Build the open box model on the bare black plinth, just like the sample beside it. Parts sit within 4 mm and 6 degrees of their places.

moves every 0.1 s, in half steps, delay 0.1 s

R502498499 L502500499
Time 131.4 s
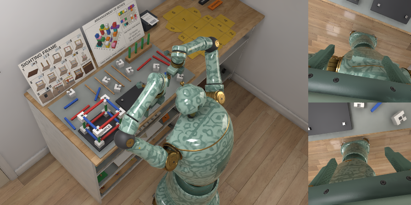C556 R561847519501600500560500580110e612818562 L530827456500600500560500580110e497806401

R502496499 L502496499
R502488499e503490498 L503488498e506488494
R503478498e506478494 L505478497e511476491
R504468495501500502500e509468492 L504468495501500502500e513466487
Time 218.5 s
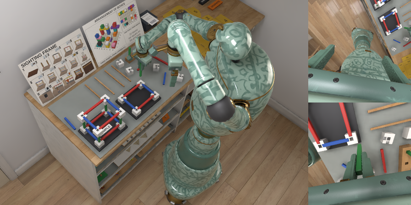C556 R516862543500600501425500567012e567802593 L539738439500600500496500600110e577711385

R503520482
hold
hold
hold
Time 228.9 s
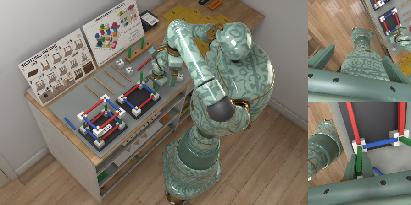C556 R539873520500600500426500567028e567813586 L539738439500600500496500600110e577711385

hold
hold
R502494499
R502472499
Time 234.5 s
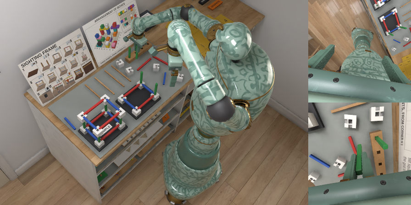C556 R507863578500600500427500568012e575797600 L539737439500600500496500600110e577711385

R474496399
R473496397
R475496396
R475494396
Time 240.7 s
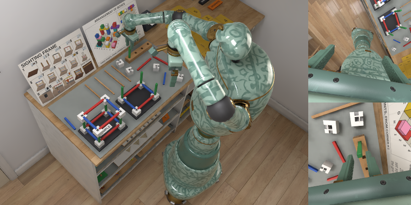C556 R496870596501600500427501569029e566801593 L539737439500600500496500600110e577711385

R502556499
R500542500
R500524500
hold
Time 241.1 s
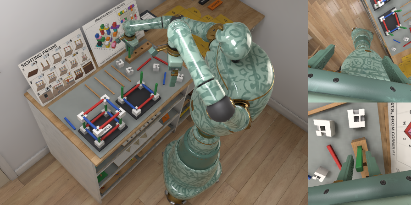C556 R496881596502600500427501568029e565806589 L539738439500600500496500600110e577711385

hold
R502498499501500502472
hold
R500500500500500500500
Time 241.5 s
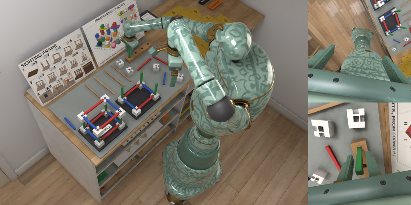C556 R496881596501600500427500568015e565806590 L539737439500600500496500600110e577711385

R500500500
R500496500
R500482500
R502464499
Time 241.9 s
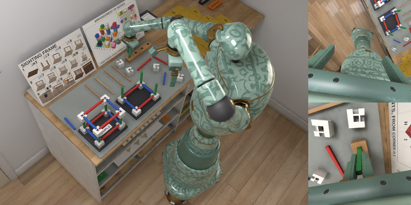C556 R496880596501600500427501568012e565805590 L539738439500600500496500600110e577711385

R501446495
R503434486
R507442454
R511458421
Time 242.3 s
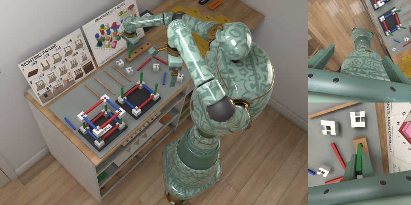C556 R497868593500600500427500569012e568800595 L539737440500600500496500600110e577711385

R512474404
R515488397499498498500
R515494397
R514496396
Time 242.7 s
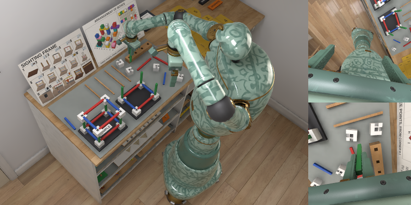C556 R500863572501600500427500568012e567800594 L539738439500600500496500600110e577711385

R515496397
R514496396
R514496396
R514496398500498500500
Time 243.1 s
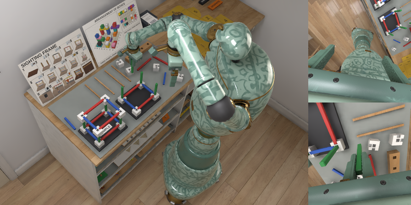C556 R503863549501600500427500568012e561803588 L539737439500600500496500600110e577711385

R514496398
R515496400
R514496398
R515494397
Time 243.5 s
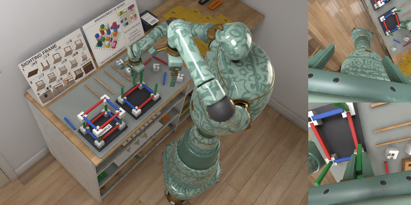C556 R506862527501600501426500567012e553805578 L539737439500600500496500600110e577711385

R515494397
R515496397
R515498400
R513502406498498501500
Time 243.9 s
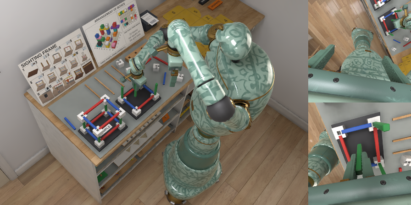C556 R509861504501600501426500567012e545807563 L539737439500600500496500600110e577711385

R509514429
R506526459
R504520484
R502506496
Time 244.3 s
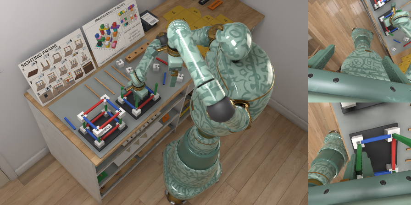C556 R511865490501600500426500567012e543809555 L539738439500600500496500600110e577711385

hold
hold
R500506500
R501514502502500499500
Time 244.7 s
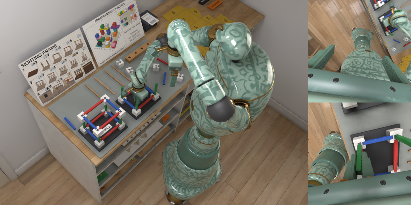C556 R511866490500600500425500567012e543810555 L539737439500600500496500600110e577711385

R501516502
R500514500
R500516500
R502518499
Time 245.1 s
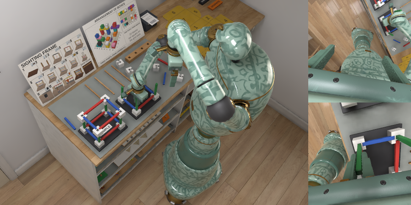C556 R511869490501600501425500567012e544811554 L539737439500600500496500600110e577711385

R503520501
R500516500
R500508500
R500502500
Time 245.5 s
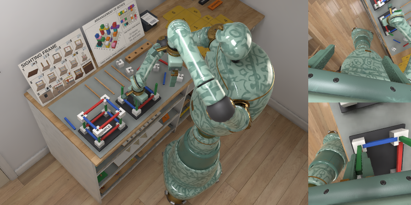C556 R511873490501600501426500567012e545813553 L539737439500600500496500600110e577711385

hold
hold
R501502502500500500517
hold
hold
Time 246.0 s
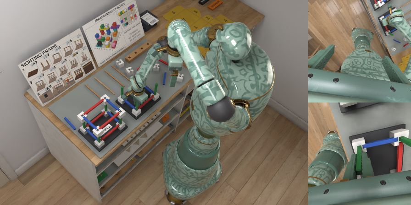C556 R511873490501600501425500567028e545813553 L539738439500600500496500600110e577711385

hold
R502494499
R502474499
R498448501e490480506
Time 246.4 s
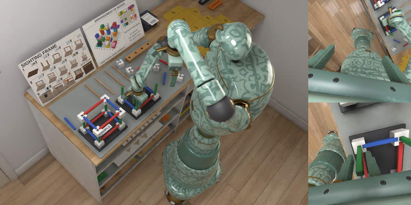C556 R512872490501600501425500567029e544812554 L539738439500600500496500600110e577711385

R499424505500502500503
R499418517500504500510
R492446552500506500500
R487488583502510499508
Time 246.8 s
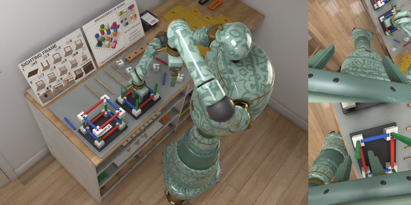C556 R511857493500600500427500568039e542804560 L539737439500600500496500600110e577711385

R484518598502510499500
R484532598500510500507
R485534595500512500500
R487534594500512500505
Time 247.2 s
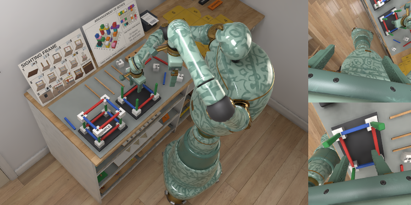C556 R507861515501600501433500574054e550805574 L539738440500600500496500600110e577711385

R485536595500510500500
R484536594500510500500e539512537
R484536594501510502500
R485536595501512502500
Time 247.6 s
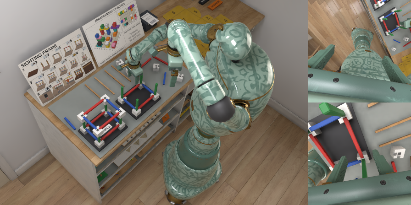C556 R503869535501600500439500579059e559807583 L539737439500600500496500600110e577711385

R486534593500512500500
R486534593500510500500
R486538593501510502500
R487540587501510502500
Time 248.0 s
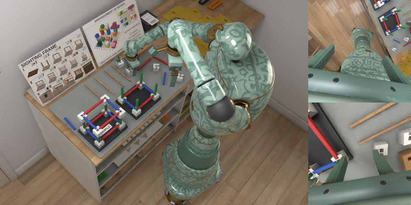C556 R500877557501600500446500584059e564808587 L539737439500600500496500600110e577711385

R490542565501508502500
R495540534501506502500
R498524513
R499508503
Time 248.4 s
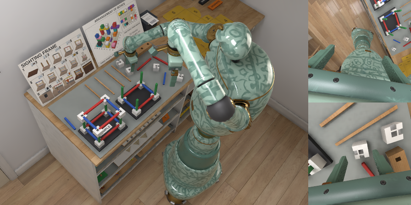C556 R498886569500600501450500587059e564810586 L539737440500600500496500600110e577711385

hold
hold
hold
hold
R502516499
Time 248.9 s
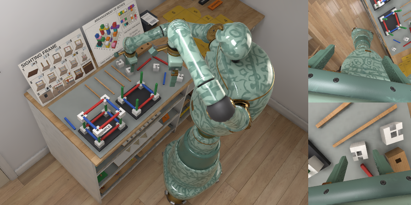C556 R498887569500600501450499587059e564810586 L539737439500600500496500600110e577711385

R501534497
R501540497
R500534500
R500524500498500501500
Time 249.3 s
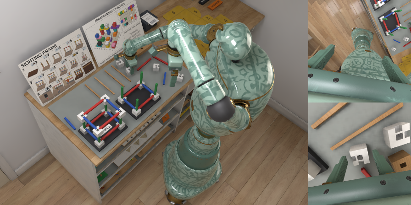C556 R498894568500600501450500587059e563814583 L539738439500600500496500600110e577711385

R500514500
R500506500500500500500
hold
hold
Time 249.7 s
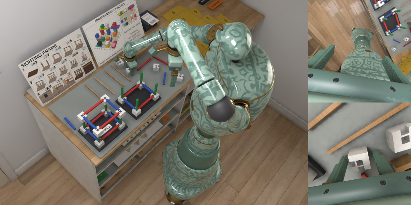C556 R498897568500600500450500587059e563815582 L539737439500600500496500600110e577711385

R503498501500500500460
R503498501500500500460
R500498500500500500460
R500500500500500500490
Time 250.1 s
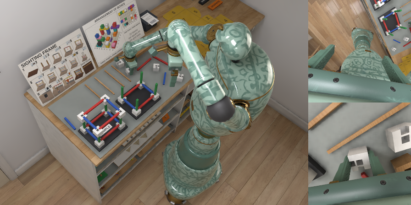C556 R498897569500600500450500587038e563815582 L539737439500600500496500600110e577711385

R502496499500500500490
R501476497500498500490
R499452491500496500500
R495432473500492500500
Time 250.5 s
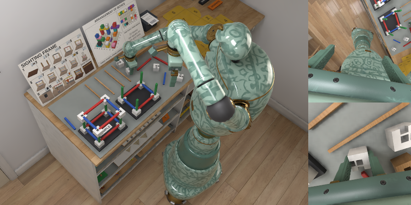C556 R498893568500600500449500586038e564813584 L539738439500600500496500600110e577711385

R493420453500488500500
R491422435499488498500
R490432425499488498500
R486438419500488500500
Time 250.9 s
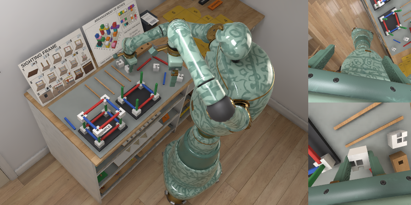C556 R496877557500600500443500582038e560808584 L539737439500600500496500600110e577711385

R486442415500488500500
R487444412500486500500
R487448412500486500500
R489448411499488498500
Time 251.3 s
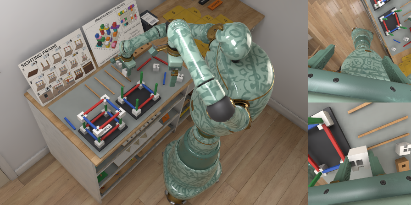C556 R493864538500600500435500576038e552805577 L539738439500600500496500600110e577711385

R488448414499488498500
R487450412500488500500
R487456417500488500500
R491480435500490500500
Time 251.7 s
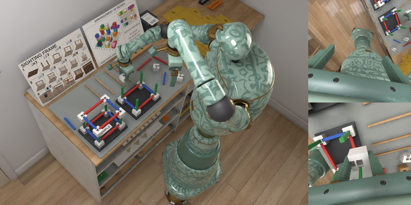C556 R490853519500600500428500569038e543800565 L539738439500600500496500600110e577711385

R495504456498494501500
R498510480
R500504496
hold
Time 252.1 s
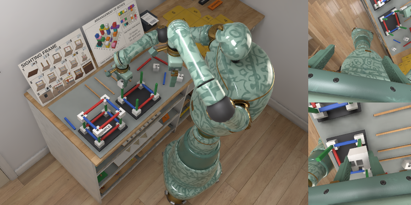C556 R489853511500600500425500567038e541801560 L539738439500600500496500600110e577711385

hold
R502508499
R501516502502498499500
R501518502
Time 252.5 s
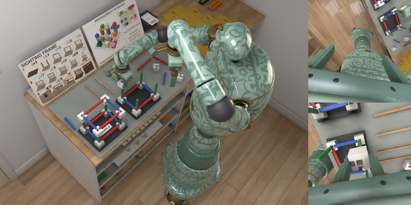C556 R489855511500600500425500566038e541802560 L539738439500600500496500600110e577711385

R502516499
R502514499
R500514500
R500514500
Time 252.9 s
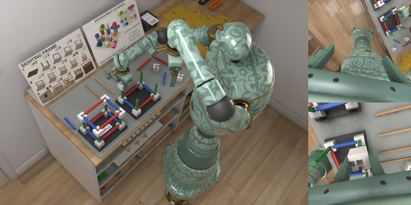C556 R489858511501600501425500566038e542804559 L539737439500600500496500600110e577711385

R501512502
R501508502
hold
hold
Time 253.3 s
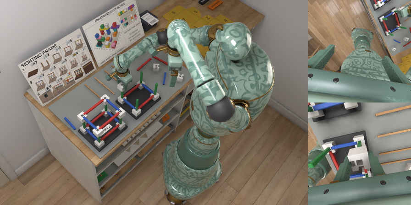C556 R489861511500600500425500566038e542805559 L539737439500600500496500600110e577711385

R500500500500500500516
hold
hold
hold
